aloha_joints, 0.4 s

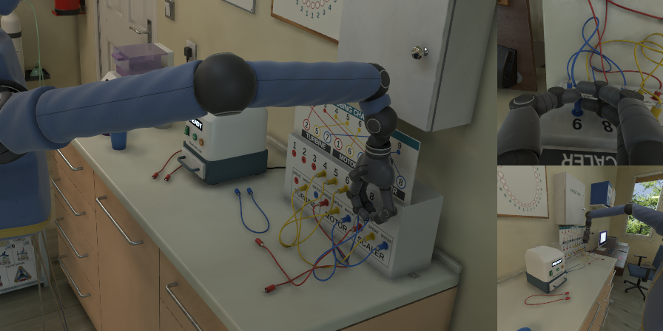R joints 119 41 -129 75 -74 25 17, 912 -475 1066, 5 2 -100, -24 97 1, 0, tips 0 -12 159, 15 4 161, -15 12 160. Torso joints 687. Base. Camera 79 -1747 1909, 33 84 -44, 94 -34 5
[2.081, 0.712, -2.258, 1.302, -1.286, 0.440, 0.298, 0.00, 0.000, -0.012, 0.159, 0.015, 0.004, 0.161, -0.015, 0.012, 0.160, 0.687, 0.000, 0.000, 0.000]

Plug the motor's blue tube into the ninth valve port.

[2.075, 0.702, -2.257, 1.286, -1.286, 0.444, 0.292, 0.00, 0.000, -0.002, 0.153, 0.015, -0.005, 0.156, -0.015, 0.004, 0.156, 0.687, 0.000, 0.000, 0.000]
